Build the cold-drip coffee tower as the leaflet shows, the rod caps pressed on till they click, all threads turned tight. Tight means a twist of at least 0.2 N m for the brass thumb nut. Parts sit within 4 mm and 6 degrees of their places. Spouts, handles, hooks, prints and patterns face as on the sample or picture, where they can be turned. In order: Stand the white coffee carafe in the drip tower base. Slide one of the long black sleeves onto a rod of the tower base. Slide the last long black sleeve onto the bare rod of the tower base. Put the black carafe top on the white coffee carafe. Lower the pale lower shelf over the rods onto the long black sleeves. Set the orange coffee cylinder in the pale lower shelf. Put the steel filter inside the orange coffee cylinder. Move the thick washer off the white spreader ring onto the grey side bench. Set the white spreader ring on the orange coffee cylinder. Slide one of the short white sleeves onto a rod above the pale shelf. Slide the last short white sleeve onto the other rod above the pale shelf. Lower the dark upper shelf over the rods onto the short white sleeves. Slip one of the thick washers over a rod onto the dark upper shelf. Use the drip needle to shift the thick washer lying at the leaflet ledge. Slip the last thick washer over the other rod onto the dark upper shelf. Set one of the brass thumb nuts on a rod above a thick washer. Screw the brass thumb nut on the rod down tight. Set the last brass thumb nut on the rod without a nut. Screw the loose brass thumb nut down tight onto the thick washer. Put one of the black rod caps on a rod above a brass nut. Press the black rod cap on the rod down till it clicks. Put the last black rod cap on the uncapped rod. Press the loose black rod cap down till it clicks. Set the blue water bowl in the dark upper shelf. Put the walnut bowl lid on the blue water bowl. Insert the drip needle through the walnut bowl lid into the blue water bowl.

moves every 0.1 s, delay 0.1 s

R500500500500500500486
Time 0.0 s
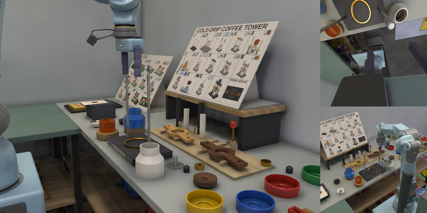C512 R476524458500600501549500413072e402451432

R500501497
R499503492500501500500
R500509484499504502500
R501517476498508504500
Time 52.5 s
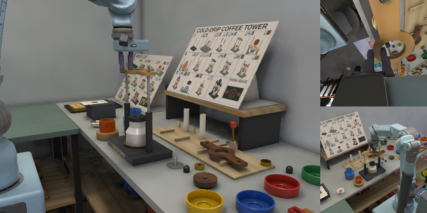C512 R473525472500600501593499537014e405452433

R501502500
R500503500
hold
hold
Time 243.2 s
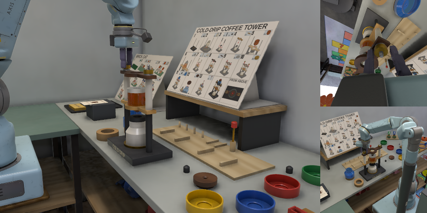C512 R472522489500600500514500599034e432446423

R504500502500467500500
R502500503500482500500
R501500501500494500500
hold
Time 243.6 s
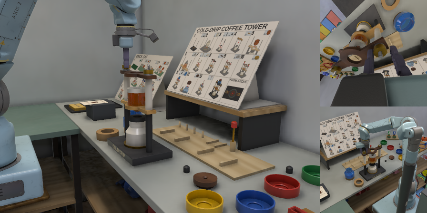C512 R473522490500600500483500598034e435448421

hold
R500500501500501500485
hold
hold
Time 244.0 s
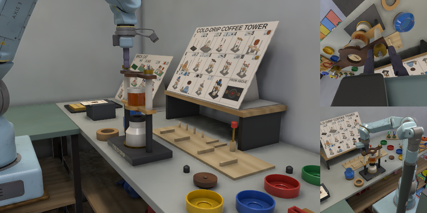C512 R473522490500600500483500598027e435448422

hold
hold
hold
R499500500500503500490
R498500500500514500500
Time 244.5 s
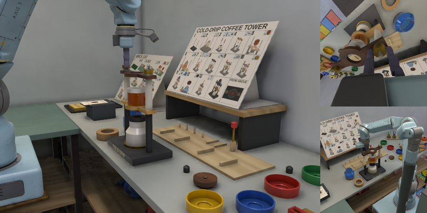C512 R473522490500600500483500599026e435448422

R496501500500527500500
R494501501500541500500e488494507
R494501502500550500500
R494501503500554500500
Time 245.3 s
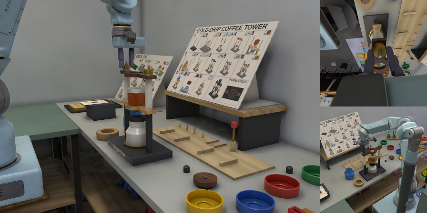C512 R469522491500600500590500544026e424442431

R499501508500552500500
R500501508500552500500e498500509
R502501508500552500500e500500508
R503501507500552500500e500500509
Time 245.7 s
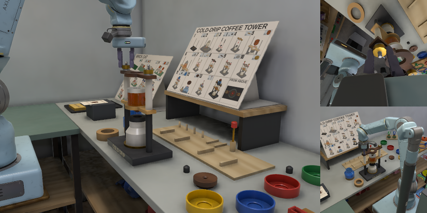C512 R469522494500600500595500468026e422442435

R504501507500552500500e500501509
R505501506500551500500e500501508
R506501505500552500500e501501508
R507501504500551500500
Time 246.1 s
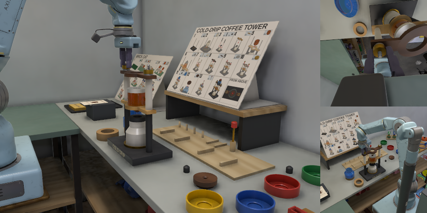C512 R470522496500600500552500415026e422442438

R507501502500552500500
R508501501500553500500
R507501500500553500500
R507501498500555500500
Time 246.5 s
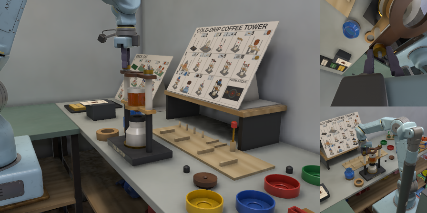C512 R473522496500600500467500405026e421442442

R506501497500554500500
R506501496500554500500
R504501495500555500500e498500501
R503501494500554500500
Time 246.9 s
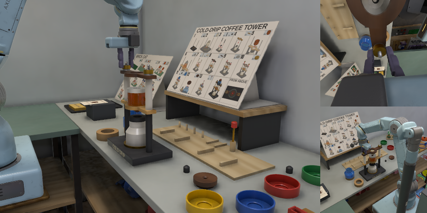C512 R475522495500600501409500460026e419442443

R502501494500553500500
R500501494500552500500
R499501494500552500500
R498501495500547500500
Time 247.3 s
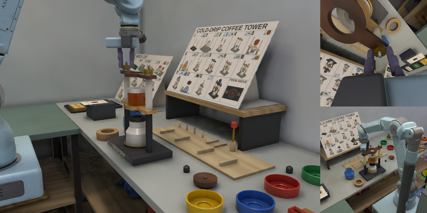C512 R475522492500600501407500537026e417441444

R498501497500537500500
R498500498500525500500
R499500499500512500500
hold
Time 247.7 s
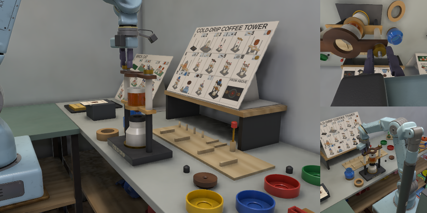C512 R475522491500600501434500575026e415441445

hold
R500500500500499500510
R500500500500499500508
hold
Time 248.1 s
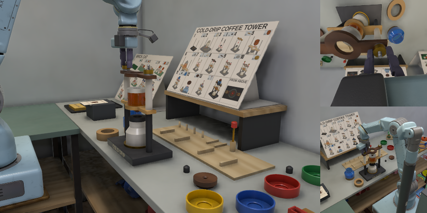C512 R475522491500600501436500577028e415441445

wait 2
R501500500
R501500499500499500500
R502500499500490500500
R503500501500478500500
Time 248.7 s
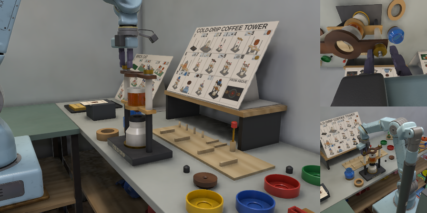C512 R475522490500600501434500575034e415441444

R504500504500464500500
R504500506500453500500
R502500507500449500500e510502497
R501500507500447500500
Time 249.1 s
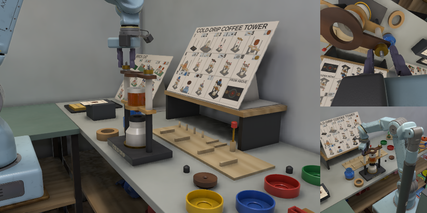C512 R476522492500600501407500536034e417441444

R500500507500446500500
R498500508500447500500
R496500507500446500500
R495500506500446500500
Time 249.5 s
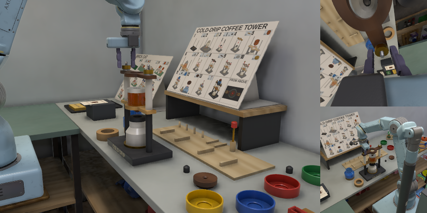C512 R476522495500600501410500457034e420442443

R494500505500445500500
R493500503500447500500
R493500502500447500500e503501493
R492500501500447500500e503501492
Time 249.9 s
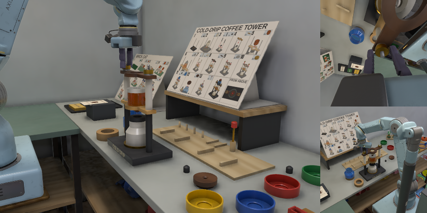C512 R473522497500600501479501402034e422442441

R493501499500447500500e501500492
R492500497500447499500e499498492
R493500496500447499500
R494500495500449500500
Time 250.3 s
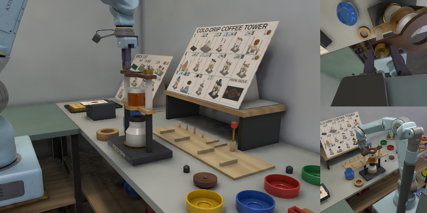C512 R470523497500600500546500411034e422442438

R496500495500450500500
R497500494500450500500
R498500493500450500500
R499500493500450500500
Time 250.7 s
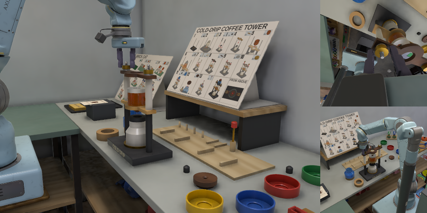C512 R468523495500600500595500469034e422442435

R501500492500449500500e506502488
R502500493500448500500e508503486
R504500493500448500500e509504487
R504500494500448500500e511504487
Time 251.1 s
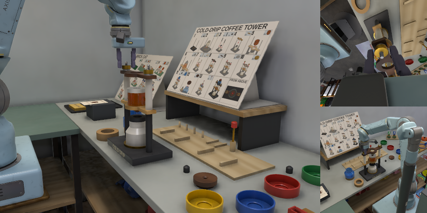C512 R469523491500600500586500552034e425443429

R506500495500447500500e515506486
R508500497500446500500
R508500498500446500500
R506500500500452500500
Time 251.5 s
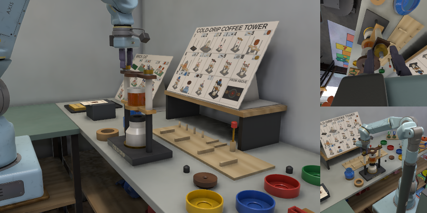C512 R471523489500600500531500595034e430445424

R504500502500462500500
R503500503500476500500
R502500502500490500500
hold
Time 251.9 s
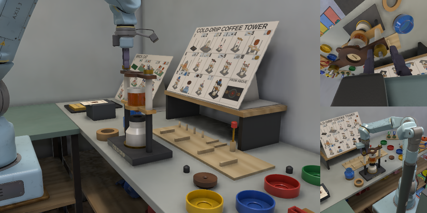C512 R473523489500600500475500597034e436448421

hold
hold
R499501501501501501485
hold
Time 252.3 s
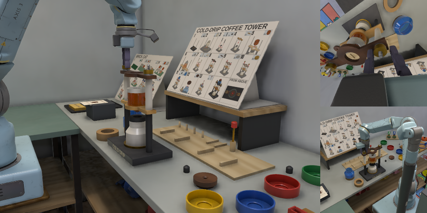C512 R473523490500600500472500596032e437448421

hold
hold
hold
hold
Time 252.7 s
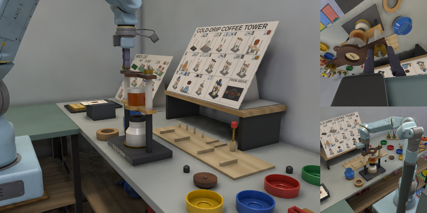C512 R473523490500600500472500596027e437449421

R499500501500506500500
R498501501500518500500
R496501501500532500500
R494501502500545500500
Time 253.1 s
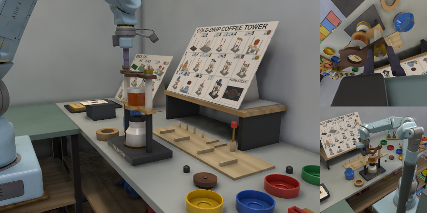C512 R472523490500600500498500600027e434447422

R494501503500553500500e484492512
R494501504500556500500
R495501505500554500500
R496501506500554500500
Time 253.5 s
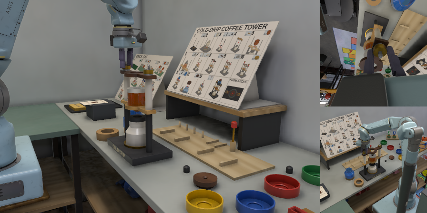C512 R470523490500600501562500578027e428444426

R497501507500553500500
R498501508500554500500
R499501508500552500500
R501501507500551501500
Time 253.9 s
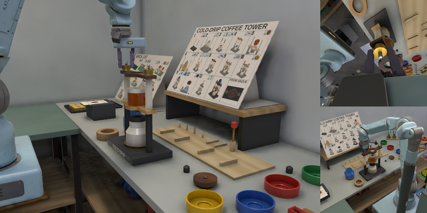C512 R469523492500600500599500511027e423442432

R502501507500551501500e501501508
R503501507500552500500e502501507
R504501506500551500500
R505501506500552500500
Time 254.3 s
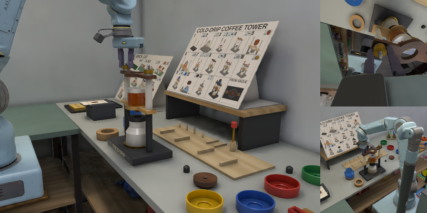C512 R469523495500600500580500440027e422442436

R506501505500554500500
R506501504500554500500
R506501502501553500500
R507501501501554500500
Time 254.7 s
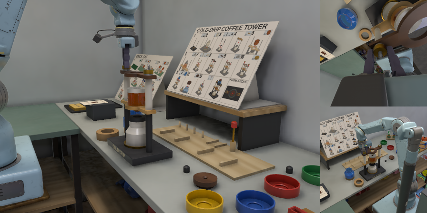C512 R472523496500600500514500401027e422442440

R506501500500554500500
R506501498500555500500
R505501497500554500500
R504501496500555500500e499500502
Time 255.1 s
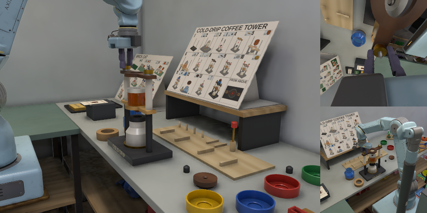C512 R474523496500600500438500421027e421442442

R503501496500554500500
R502501495501554500500
R501501495501555500500
R499501495500554500500
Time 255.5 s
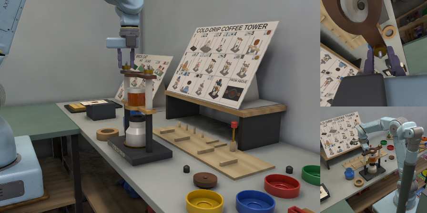C512 R476523494500600501401500489027e419442443

R498501495500555500500
R497501496500552500500
R496501497500543500500
R497501499500532500500
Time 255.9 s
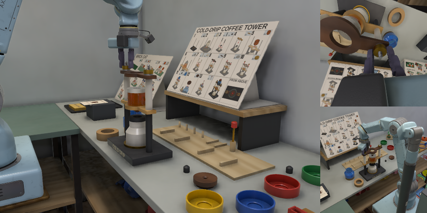C512 R475523491500600500425500567027e415441445

R498501500500518500500
hold
hold
R499501501501501500510
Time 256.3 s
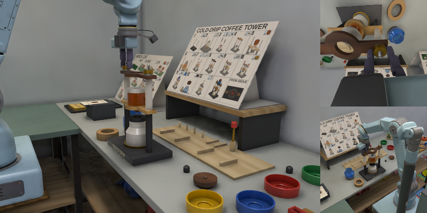C512 R475523491500600500436500577027e415441445

R499500501501501500507
R500500500
R501500500500498500500
R502500500500488500500
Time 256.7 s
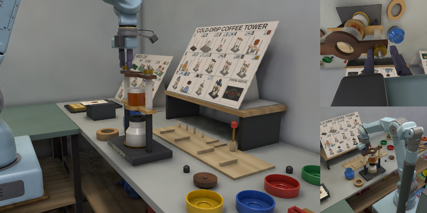C512 R475523490500600501437499577034e415441445

R503500502500477500500
R504500504500464500500
R504500506500453500500e510503497
R502500507500447500500e510503496
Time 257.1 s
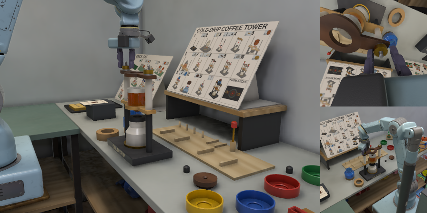C512 R476523492500600501406500535034e418441444

R501500507500448500500
R499500508500447500500
R498500507500446500500
R497500506500446500500
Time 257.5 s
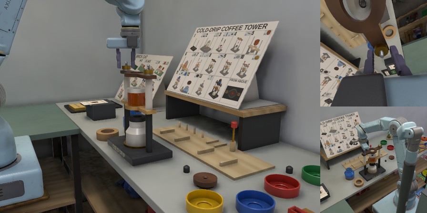C512 R476523495500600501409500458034e420442443

R495500506500445500500
R494500505500446500500
R493500504500446500500e504500493
R493500502500447500500
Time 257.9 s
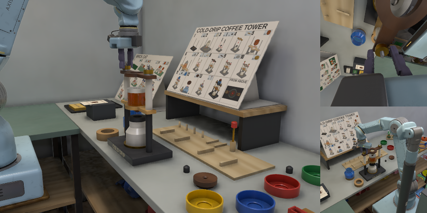C512 R474523497500600501460500408034e421442442

R493501500500447500500
R492500499500447500500
R492500498500446499500
R493500496500447499500
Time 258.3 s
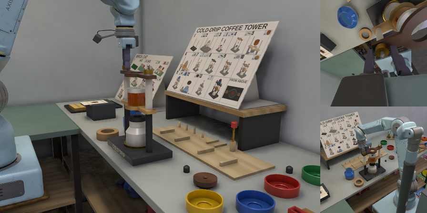C512 R470523497500600500547500412034e422442439

R494500495500449500500
R496500494500450500500e502500489
R497500494500450500500
R498500493500450500500
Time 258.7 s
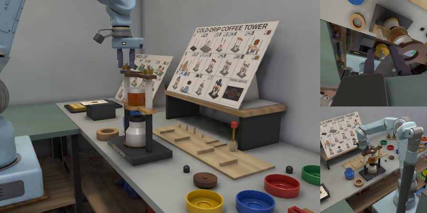C512 R468523495500600500592500460034e422442436

R499500493500450500500
R501500492500449500500
R502500493500449500500
R503500494500448500500e510504486
